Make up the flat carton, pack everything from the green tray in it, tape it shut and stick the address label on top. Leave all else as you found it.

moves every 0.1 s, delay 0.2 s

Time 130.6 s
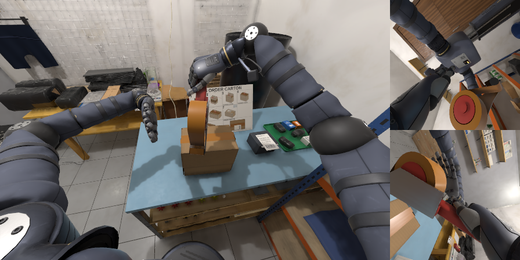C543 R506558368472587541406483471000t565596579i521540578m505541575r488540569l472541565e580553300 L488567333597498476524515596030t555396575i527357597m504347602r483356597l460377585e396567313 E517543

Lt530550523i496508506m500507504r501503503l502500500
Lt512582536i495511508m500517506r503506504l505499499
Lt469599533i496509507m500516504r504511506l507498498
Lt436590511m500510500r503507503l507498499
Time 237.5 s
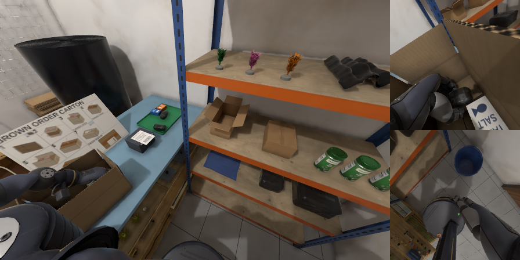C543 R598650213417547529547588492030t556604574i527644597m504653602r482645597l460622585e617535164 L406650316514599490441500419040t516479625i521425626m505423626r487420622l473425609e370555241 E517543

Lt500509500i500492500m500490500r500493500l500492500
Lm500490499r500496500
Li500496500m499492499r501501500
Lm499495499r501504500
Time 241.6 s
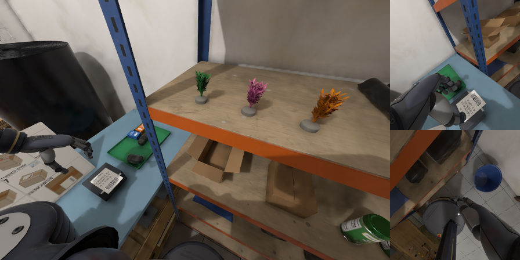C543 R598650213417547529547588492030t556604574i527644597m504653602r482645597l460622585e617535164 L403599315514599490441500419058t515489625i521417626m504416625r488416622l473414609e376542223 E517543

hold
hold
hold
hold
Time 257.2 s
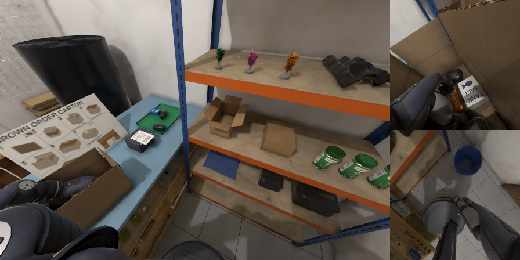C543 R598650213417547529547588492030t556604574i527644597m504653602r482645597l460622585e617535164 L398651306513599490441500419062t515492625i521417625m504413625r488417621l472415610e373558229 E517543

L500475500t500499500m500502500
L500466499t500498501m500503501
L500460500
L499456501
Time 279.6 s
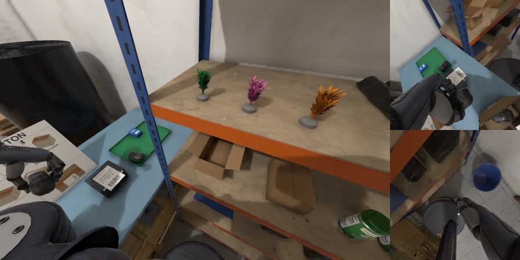C543 R598650213417547529547588492030t556604574i527644597m504653602r482645597l460622585e616535162 L390598297495594466440470426037t516483625i520431625m504431625r488432622l473435609e378540217 E517543

B443500500
B439500500
B438500500
B440500500
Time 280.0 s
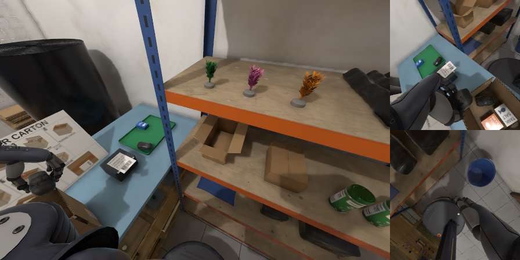C543 R598650213417547529547588492030t556604574i527644597m504653602r482645597l460622585e617535164 L390598298495594466440471426037t516483625i520431625m504431625r488432622l473435609e378540219 E517543

B444500500
Lt497477495i501512497r500504499l499501500 B451500500
B461500500
B472500500
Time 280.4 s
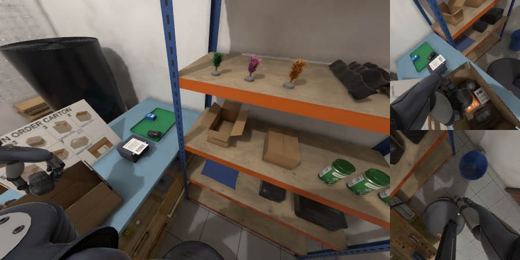C543 R599650214417547529547588492030t556604574i527644597m504653602r482645597l460622585e617535165 L390598298496594467440471426037t516483625i520431625m504431625r488432622l473435609e379540220 E517543

B484500500
hold
hold
Lt498477495i499512497l501502500
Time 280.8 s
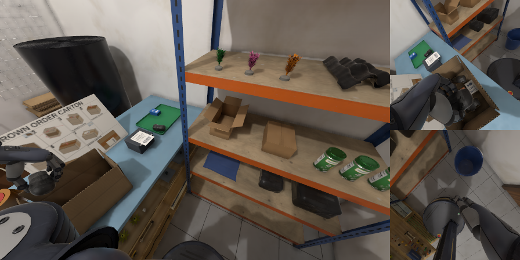C543 R599650214417547529547588492030t556604574i527644597m504653602r482645597l460622585e617535165 L390598298496594467440471426037t515483625i522431626m504431625r487432622l471434609e379540220 E517543

hold
hold
hold
hold
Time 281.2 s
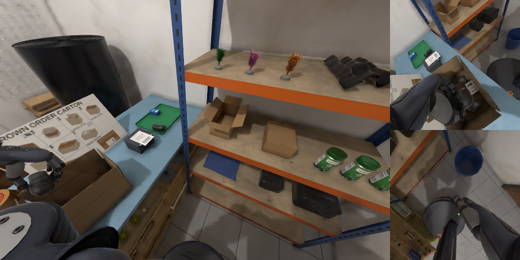C543 R598650213417547529547588492030t556604574i527644597m504653602r482645597l460622585e617535164 L390598298495594466440471426037t515483625i522431626m504431625r487432622l472435609e378540219 E517543

hold
L505509505
L508521507
L506534503l502501499
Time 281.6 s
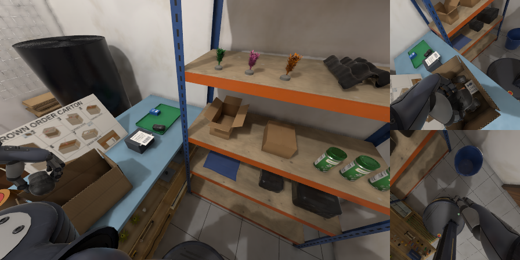C543 R598650213417547529547588492030t556604574i527644597m504653602r482645597l460622585e617535164 L390598298495594467440471426037t515483625i521431626m504431625r487432622l472435609e378540219 E517543

L502543498
L500546495
L499545495
L499540496
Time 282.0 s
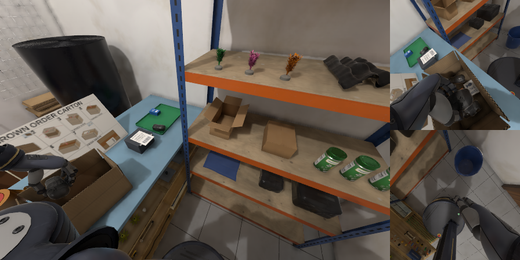C543 R598650213417547529547588492030t556604574i527644597m504653602r482645597l460622585e617535164 L392613299496594466440470426037t515483625i521431626m504431625r487432622l472434609e377542223 E517543

L500534497
L500529499e496509508
L500526500e496510508
L500520500
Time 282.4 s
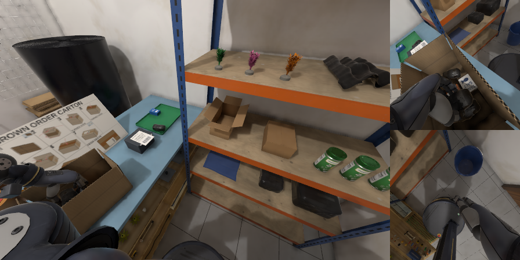C543 R598650213417547529547588492030t556604574i527644597m504653602r482645597l460622585e617535164 L392631297496594466440471426037t515483625i521431626m504431625r487432622l473434609e375545226 E517543

L500513500
L500506500t499477495l501500500
hold
hold
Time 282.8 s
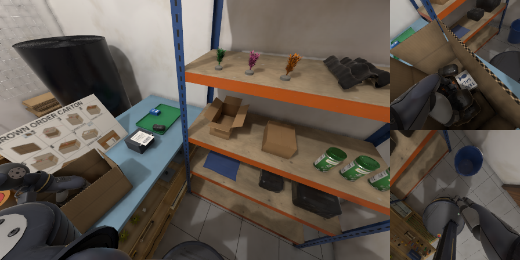C543 R599650213417547529547588492030t556604574i527644597m504653602r482645597l460622585e617535164 L392640297496594466440471426037t515483625i521431626m504431625r487432622l473434609e373548230 E517543

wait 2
L501500500t500488499i500506499m500504499r500502499
Lt500501500i500501500m500501500r500501500l499500500
Lt500501500i500499500m500498500r500498500l500498500
Lt500502500i500497500m500497500r500497500l500497500
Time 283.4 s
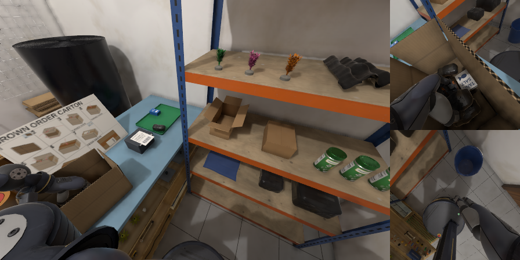C543 R598650213417547529547588492030t556604574i527644597m504653602r482645597l460622585e617535164 L392641297495594467440471426037t516484625i521431626m504431625r487432622l473434609e373548230 E517543

Lt500502500i500496500m500496500r500496500l501495500
Lt500506500i500489500m500491500r500489500l500488500
Li500488500m500489500r500487500l500484500
Lt500502500i500492500
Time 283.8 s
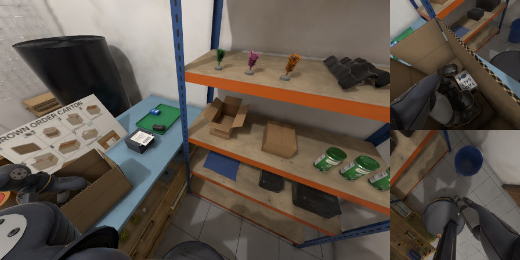C543 R598650213417547529547588492030t556604574i527644597m504653602r482645597l460622585e617535164 L392641297495594467440471426042t516486625i522429626m504429625r487430622l473431609e373548230 E517543

Ll500494500
Lr500499499
Lm500499500
hold
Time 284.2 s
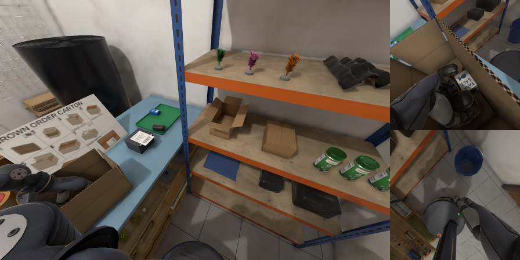C543 R598650213417547529547588492030t556604574i527644597m504653602r482645597l460622585e617535165 L392641297495594467440471426058t515490625i522417626m504417625r487416622l473415609e373548230 E517543

L500492500
L500480500
L500469500
L500462501
L500458503
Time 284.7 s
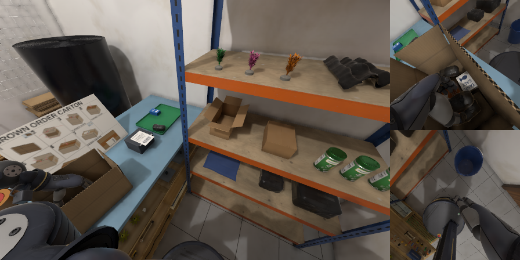C543 R598650213417547529547588492030t556604574i527644597m504653602r482645597l460622585e617535164 L392635297495594467440471426058t515490625i522417626m504417625r487416621l472414609e374547228 E517543

L501455505e504495492
L501453505
L500452506
L501458505
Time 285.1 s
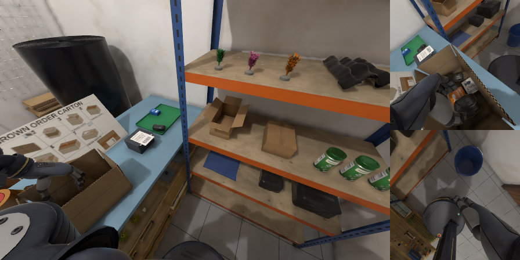C543 R598650213417547529547588492030t556604574i527644597m504653602r482645597l460622585e617535165 L392616299495594467440471426058t516490625i522417626m504417625r487416621l472414609e376543223 E517543

L501469504
L500481503
hold
L500499500
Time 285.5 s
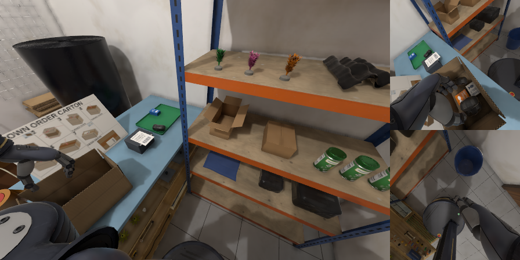C543 R598650213417547529547588492030t556604574i527644597m504653602r482645597l460622585e617535165 L392600301495594467440471426058t516490625i522417626m504417625r487416621l472414609e377541222 E517543

hold
L500500500
B503500500
B512500500
B524500500
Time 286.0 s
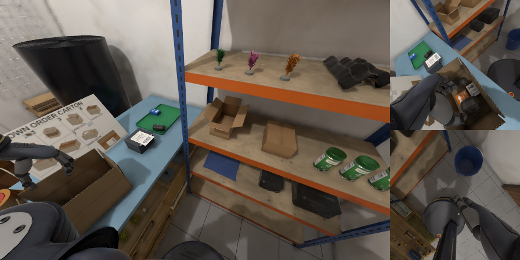C543 R598650213417547529547588492030t556604574i527644597m504653602r482645597l460622585e617535165 L392599301495594467440471426058t516490625i522417626m504417625r487416621l472414609e377540222 E517543

B536500500
B546500500
B554500500
B559500500
